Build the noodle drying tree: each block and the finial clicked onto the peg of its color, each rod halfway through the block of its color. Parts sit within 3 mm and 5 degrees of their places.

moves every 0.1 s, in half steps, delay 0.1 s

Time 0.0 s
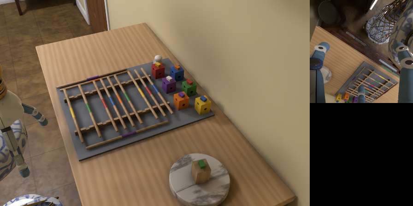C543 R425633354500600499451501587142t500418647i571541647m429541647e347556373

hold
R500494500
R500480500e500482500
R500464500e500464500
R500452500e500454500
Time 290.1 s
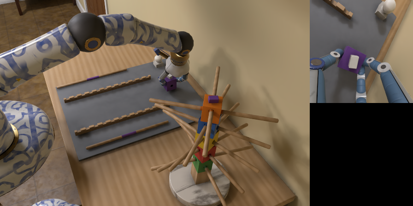C543 R522686481498590544590483539029t500448649i507503647m493503647e460598415

R488428461495518505500
R483420441493526504500
R480414422490534506500
R479412411488540507500
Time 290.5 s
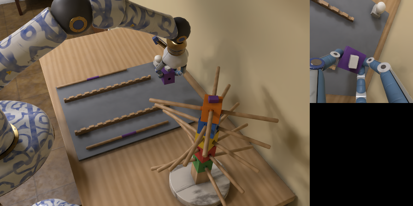C543 R520671471503592540596486525029t500448649i507503647m493503647e454583411

R481414405487544509500
R483418404488550507500
R486420401486554506500
R489420399486556505500
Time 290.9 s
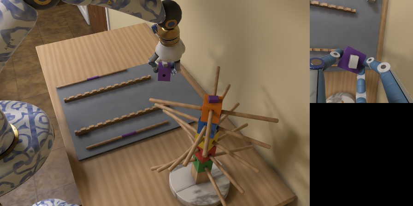C543 R516653451510595530599491493029t500448649i507503647m493503647e442564404

R493422398489558503500
R495424397491560502500
R500424396492562498500
R504424395493562496500
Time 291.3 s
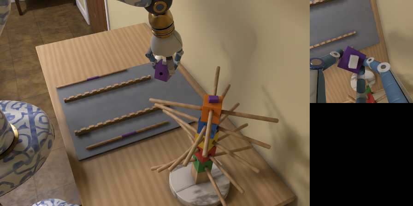C543 R515637430519596518588491453029t500448649i507503647m493503647e429553400

R506426396493562494500
R512426397496560493500
R517428395496558491500
R521430394499556489500
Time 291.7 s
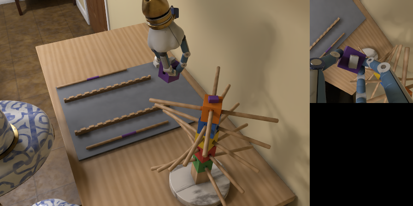C543 R516624411528596506564487424029t500448649i507503647m493503647e419548396

R525432395501554490500
R531434396501548488500
R539438397501544488500
R546446401501540488500
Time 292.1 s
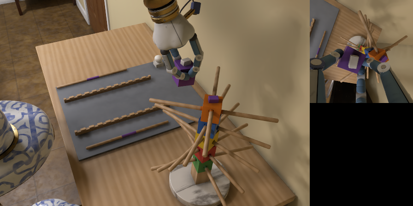C543 R522608385536593494526484405029t500448649i507503647m493503647e418546393

R553464415501530490500
R552482433500522492500
R538502461500514494500
R521516483
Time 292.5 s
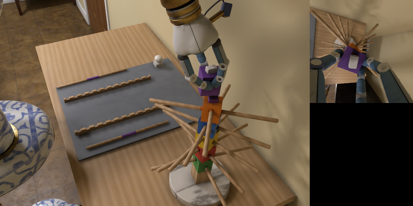C543 R532601370540591487506484401029t500448649i507503647m493503647e426550391

R509514496499502498500
hold
R500500500501500498500
R498498499
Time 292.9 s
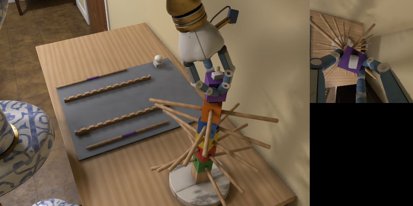C543 R535603368541590486502483401029t500448649i507503647m493503647e429552391

hold
hold
R500504500503502503500
R500510500507502504500
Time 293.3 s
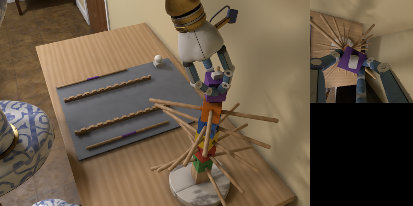C543 R535603368541590486502484401029t500448649i507503647m493503647e428551391

R500514500505502504500
R500514500
R500516500
R500518500
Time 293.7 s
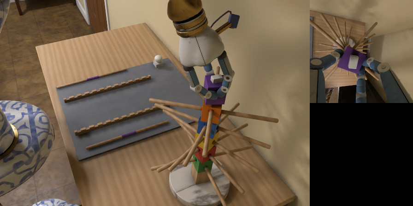C543 R535606368539591488501487401029t500448649i507503647m493503647e430552390

hold
hold
hold
hold
